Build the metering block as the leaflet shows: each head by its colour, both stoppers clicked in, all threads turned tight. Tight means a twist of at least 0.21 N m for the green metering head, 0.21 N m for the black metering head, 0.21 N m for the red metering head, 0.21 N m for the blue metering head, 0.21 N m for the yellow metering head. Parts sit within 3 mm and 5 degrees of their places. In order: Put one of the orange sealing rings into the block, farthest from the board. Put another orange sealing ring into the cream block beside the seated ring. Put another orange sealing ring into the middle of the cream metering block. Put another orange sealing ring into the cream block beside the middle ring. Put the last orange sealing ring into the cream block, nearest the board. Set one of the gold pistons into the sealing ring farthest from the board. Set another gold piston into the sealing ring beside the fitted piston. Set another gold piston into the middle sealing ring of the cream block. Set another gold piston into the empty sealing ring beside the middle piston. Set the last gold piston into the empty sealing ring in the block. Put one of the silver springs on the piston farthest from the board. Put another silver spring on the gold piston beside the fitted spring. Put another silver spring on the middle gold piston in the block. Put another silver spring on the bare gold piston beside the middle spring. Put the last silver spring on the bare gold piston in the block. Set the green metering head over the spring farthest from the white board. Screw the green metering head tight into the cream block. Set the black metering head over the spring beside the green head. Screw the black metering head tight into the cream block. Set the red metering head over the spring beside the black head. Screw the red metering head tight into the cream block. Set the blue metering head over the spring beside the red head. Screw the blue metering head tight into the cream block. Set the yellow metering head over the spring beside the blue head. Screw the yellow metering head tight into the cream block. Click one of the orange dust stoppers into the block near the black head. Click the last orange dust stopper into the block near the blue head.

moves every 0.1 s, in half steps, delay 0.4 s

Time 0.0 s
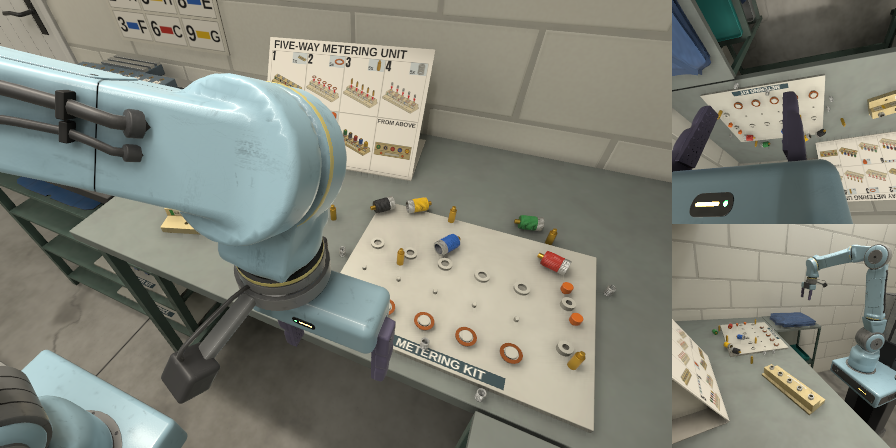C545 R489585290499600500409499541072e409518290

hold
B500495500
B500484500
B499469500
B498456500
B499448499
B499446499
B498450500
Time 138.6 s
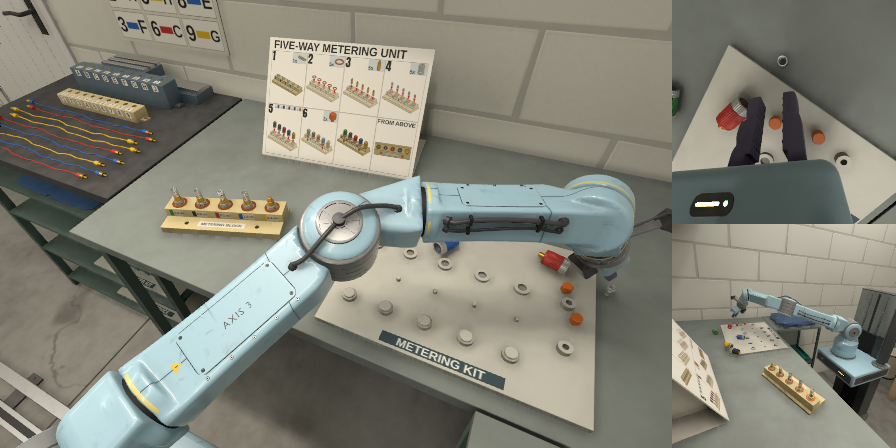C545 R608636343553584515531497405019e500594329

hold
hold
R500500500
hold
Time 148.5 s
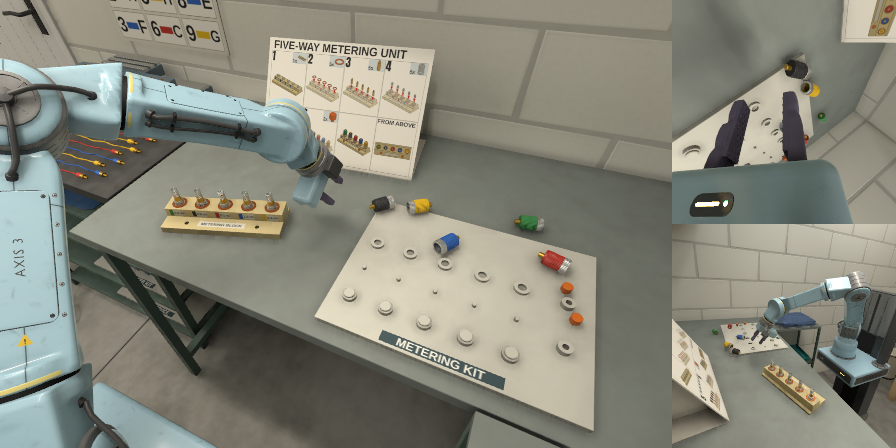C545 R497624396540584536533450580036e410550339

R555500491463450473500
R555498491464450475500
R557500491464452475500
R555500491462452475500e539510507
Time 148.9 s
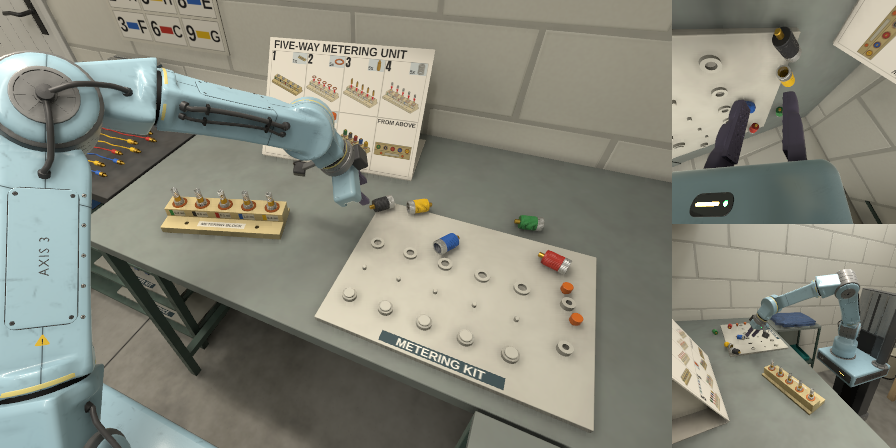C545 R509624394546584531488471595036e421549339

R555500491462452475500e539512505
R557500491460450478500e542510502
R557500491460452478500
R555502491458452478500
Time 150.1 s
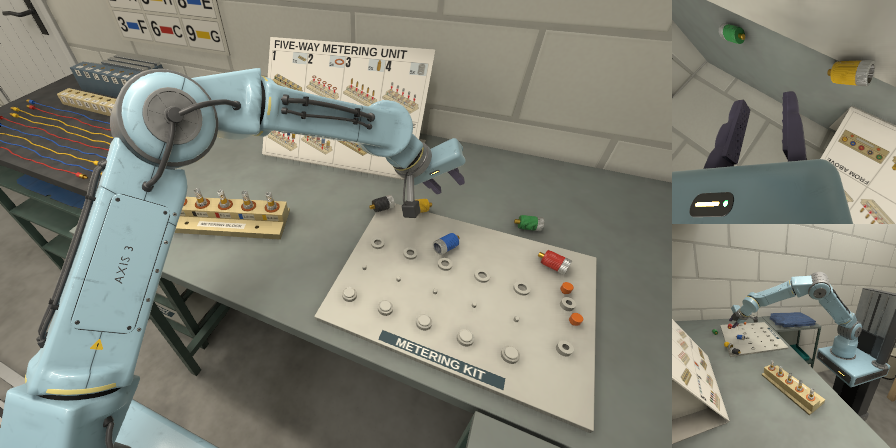C545 R547625389560578516420560510036e450555340

R557508491452456484500
R557510491451456486500
R558514493451458488500
R560520493453460488500
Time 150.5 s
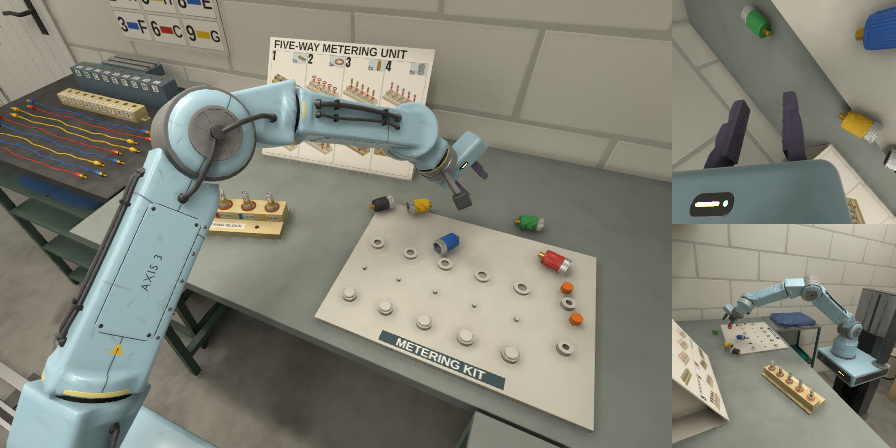C545 R560626387565575511434564461036e460559340

R556530493457464490500
R552540493465472493500
R542544496478480496500
R530544499490490497500
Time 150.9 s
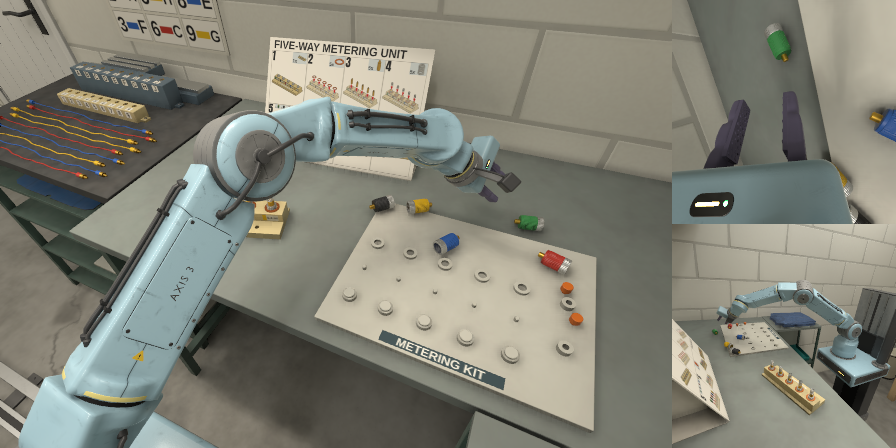C545 R573629385570572506459546421036e471566339

R518532500
R510518501
R504504502500500500500
hold
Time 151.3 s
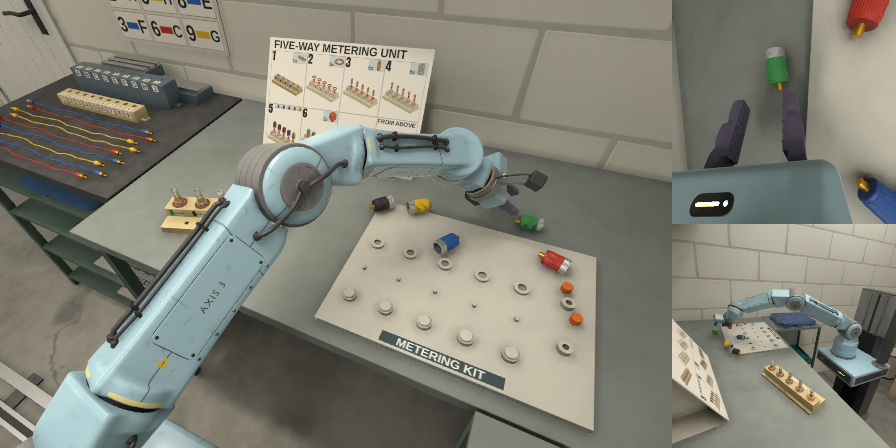C545 R583637384572570504478528407036e481576339

hold
hold
R508510499
R516520499500500498500
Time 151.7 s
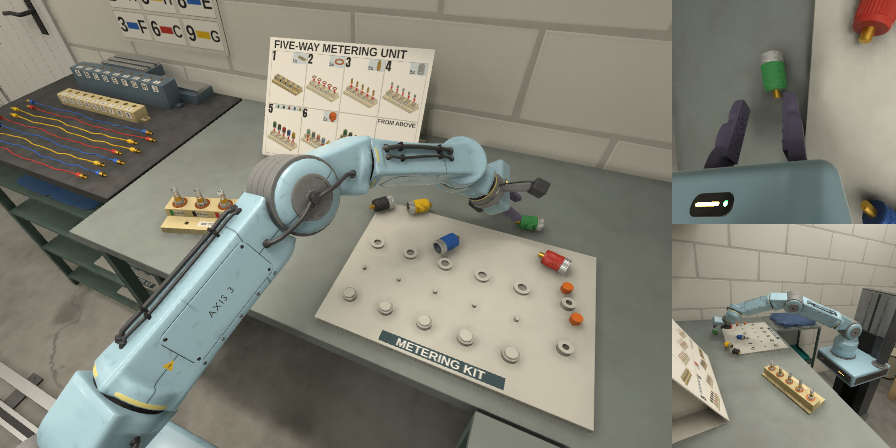C545 R585641384572569504478527406036e483581339

R522524498
R520522500
R520522500
R520522500
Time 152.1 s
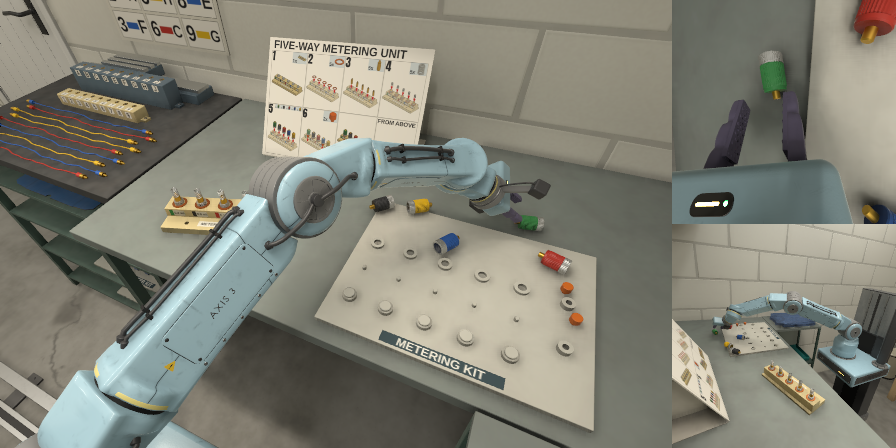C545 R586642384572569504478527406036e484582339

R520522500
R520522500
R514514503
R508506501
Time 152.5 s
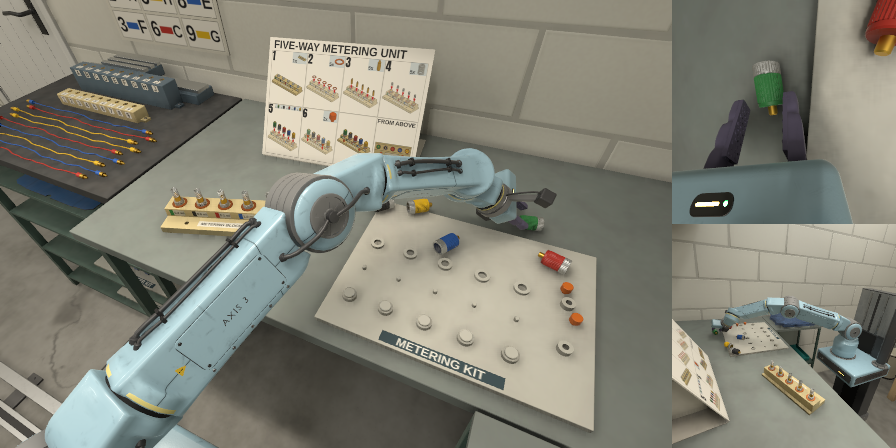C545 R590648384573569504478528406036e488588339

R502500502
hold
hold
R500500500500500500484
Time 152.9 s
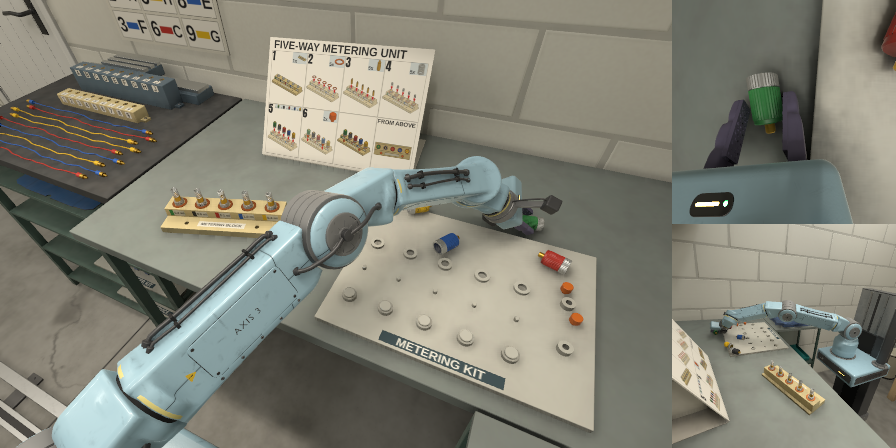C545 R594651385573569503478528406036e492595337

hold
hold
hold
hold
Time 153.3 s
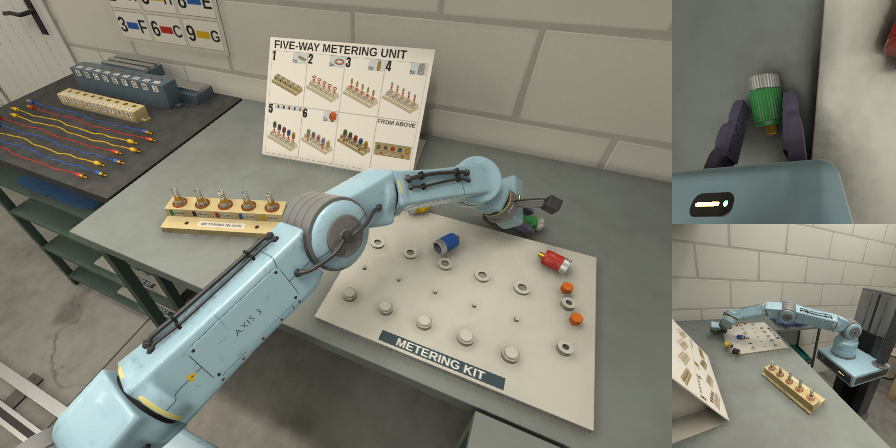C545 R594651385573569504479528406035e492596337

hold
R500498500
R500482500
R498460500
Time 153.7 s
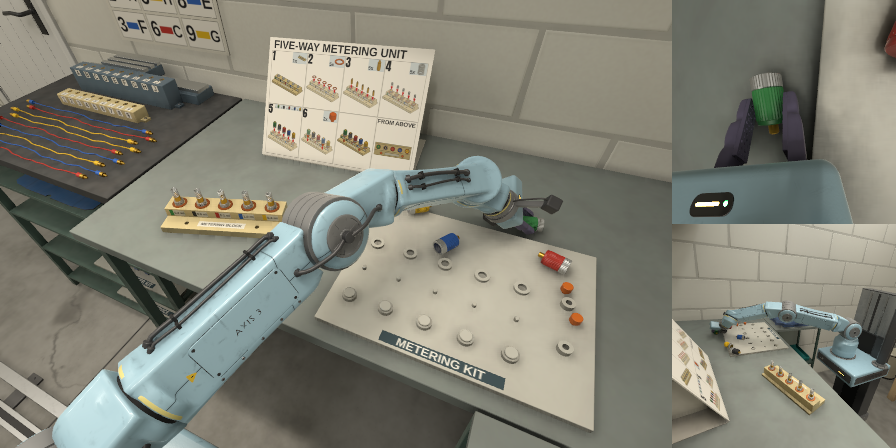C545 R594651385573569504479528406028e492596337

R494438501502500502500
R484426503502500504500
R458424506503500512500
R431432510506500518500e456416498
R409448512508500521500
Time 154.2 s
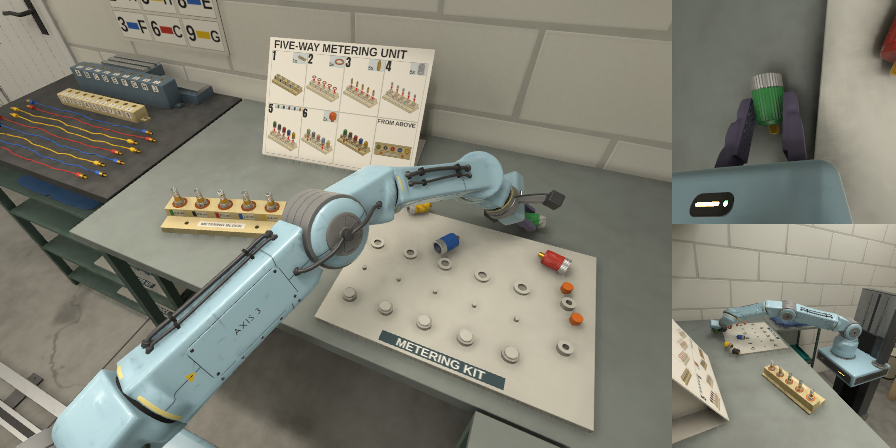C545 R594647385573569504479528406028e492594337

R397466511508500523500
R391478512508500525500
R389484512508502527500
R389490512508502525500
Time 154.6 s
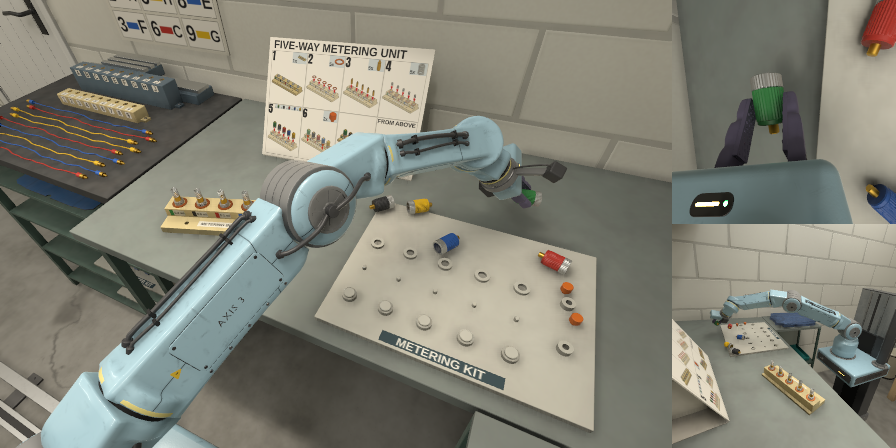C545 R585631386567574506476529407028e486579335

R387492512508500525500
R387494514508500525500
R387496512508502525500
R387498512508502525500e458460484
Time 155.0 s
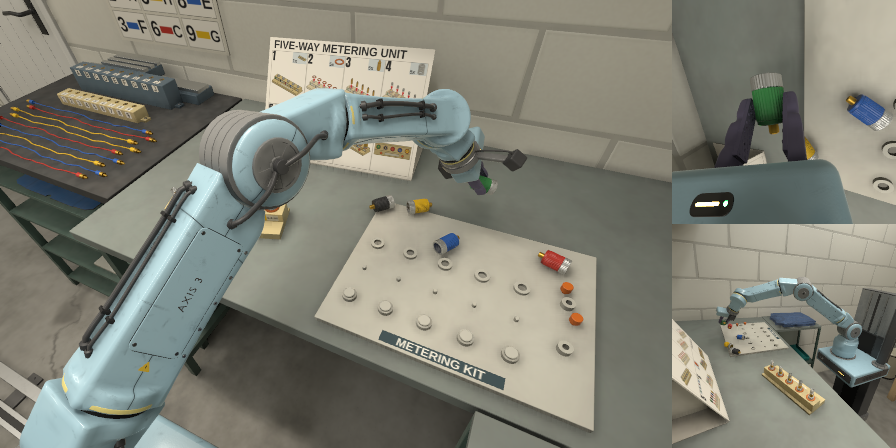C545 R562625389552584511471530409028e474561333

R387498514508500525500e460464483
R387500514508500525500
R387500512508502525500
R387498512506502526500
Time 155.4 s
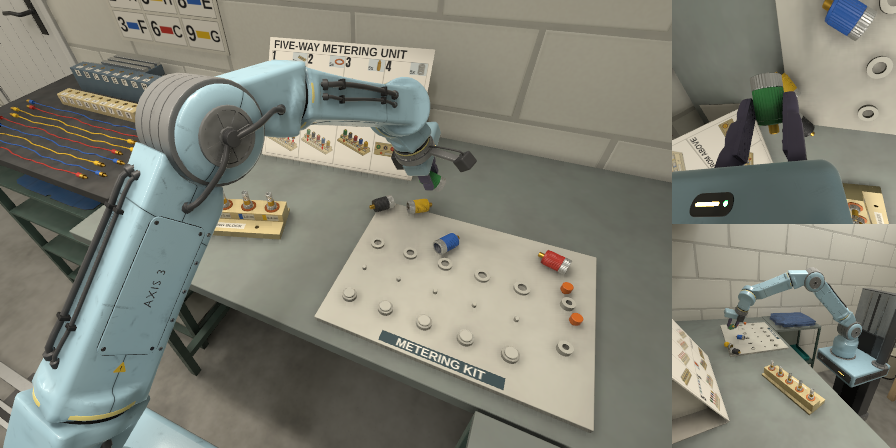C545 R537624391536592516465529411028e464549328

R387500514506500526500
R387500514506500526500
R387500512508500525500
R387500512508500525500
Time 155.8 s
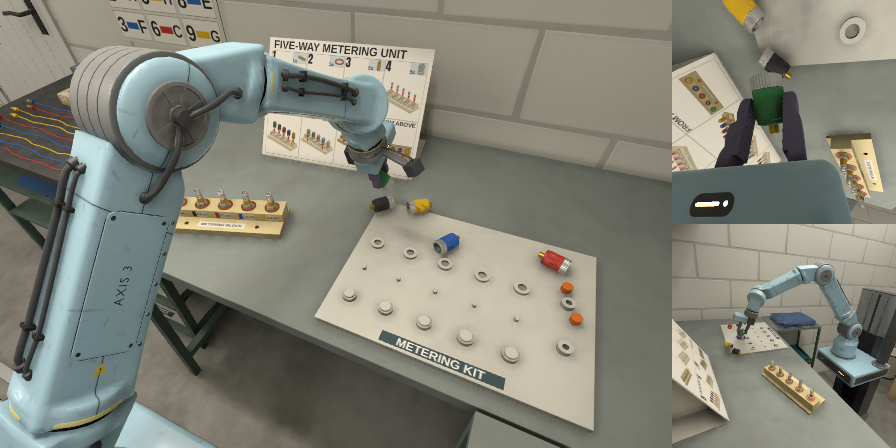C545 R512623394519596522459528413028e456541323

R387500512506502526500e475486490
R387498514506502526500e475488492
R387500512506500526500e481490492
R389500512506500526500e483492493
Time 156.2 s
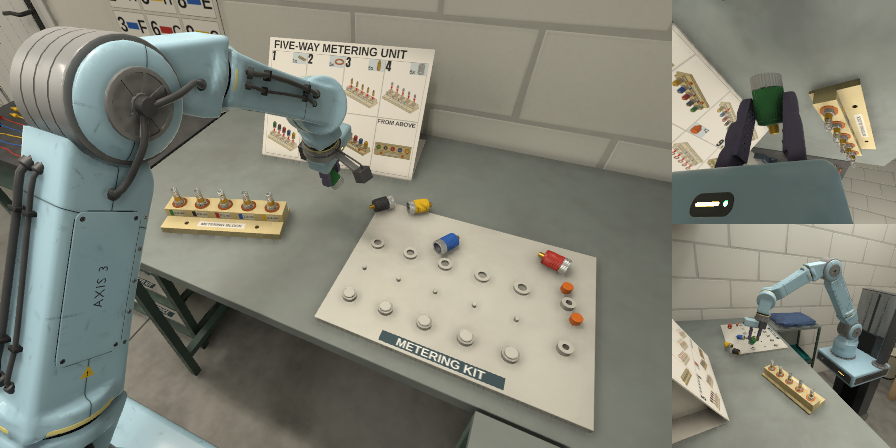C545 R487623396500596527454524415028e451536319

R389498512506500526500
R389498512506500526500
R389500512506500526500
R389500514506500526500
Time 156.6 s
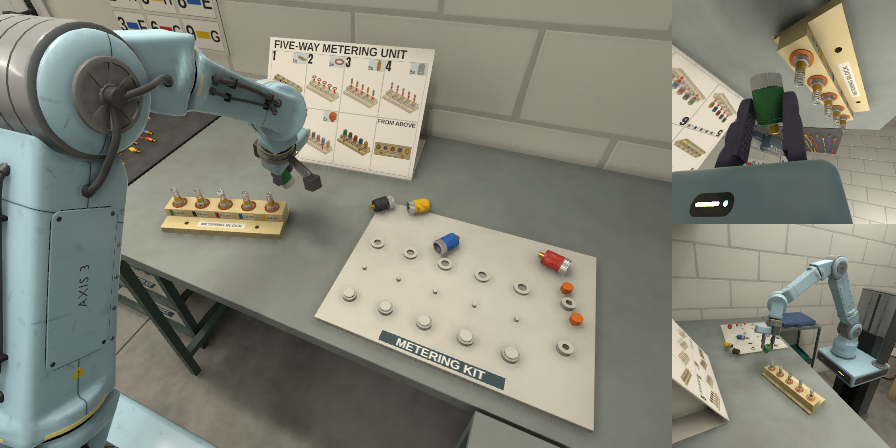C545 R461623399482593531449518416028e446533317

R389500512506500526500
R391500512506500526500
R399500511506500526500
R413500510504500524500e495508516
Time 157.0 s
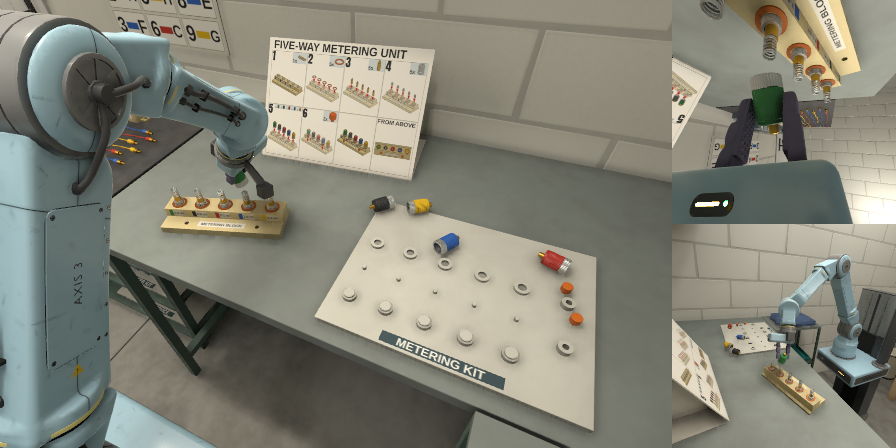C545 R437623401465587535446512417028e443532316

R428500506504500520500e495508516
R448504505503500514500e503510514
R470510505503500508500e509512511
R488510503
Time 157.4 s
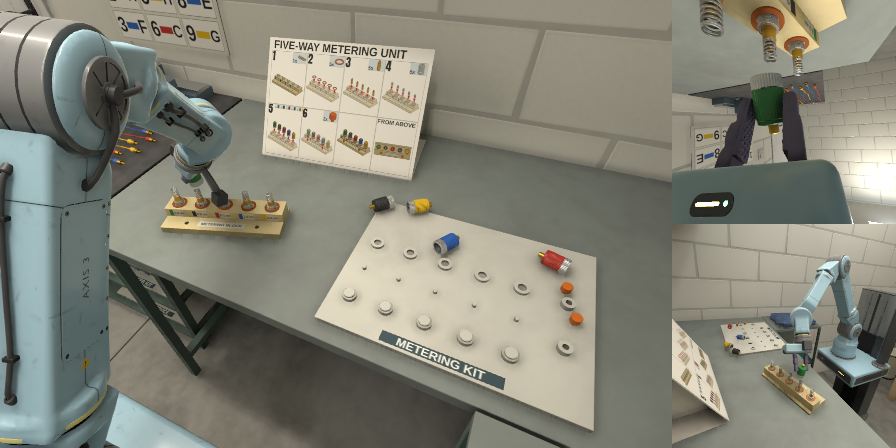C545 R413623404449577539444505417028e442533319

R496508500500500502500
hold
hold
hold
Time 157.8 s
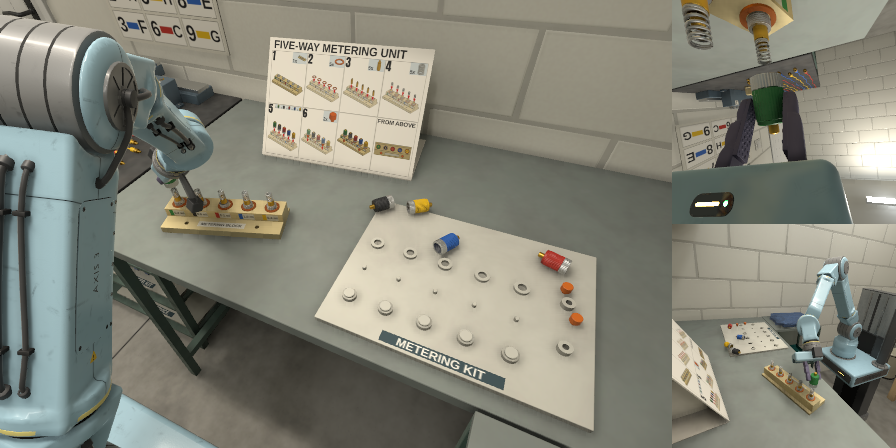C545 R401624405441570541444500417028e442536322

R504504500
R504510500498500498500
R504514500
R500518500
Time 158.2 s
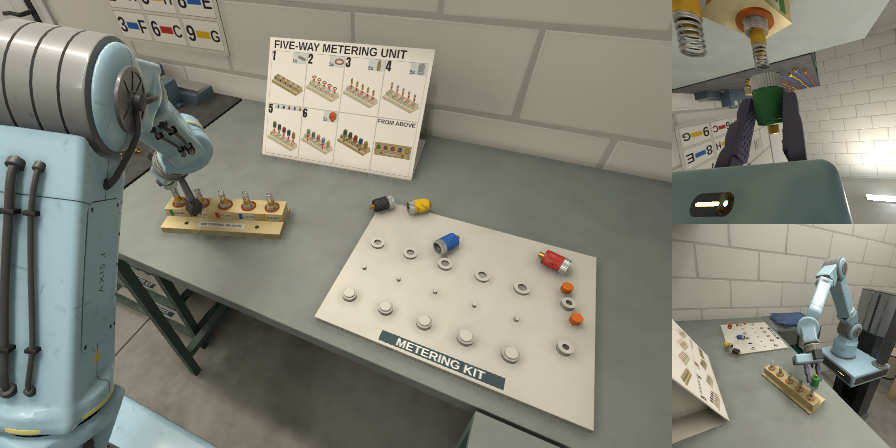C545 R400625405440569541444500417028e443536322

R500524498
R500528500
R500526500
R500520500
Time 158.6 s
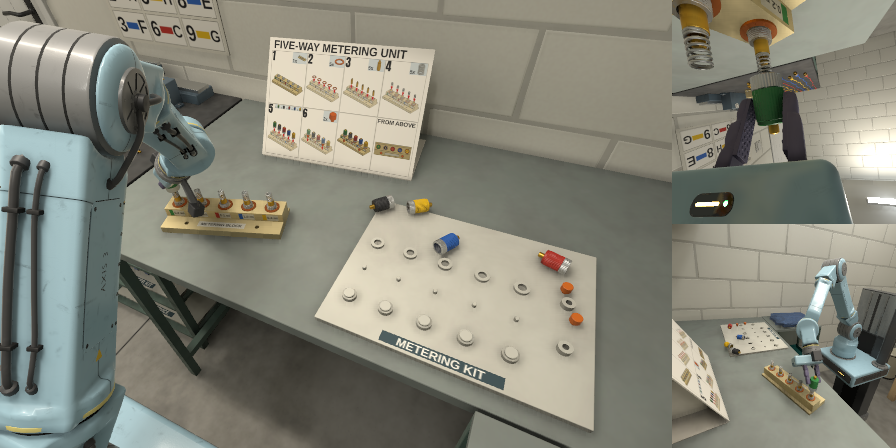C545 R401627405441570540444500417028e443537323

R500512500
R500508500
R500506500
R500504500
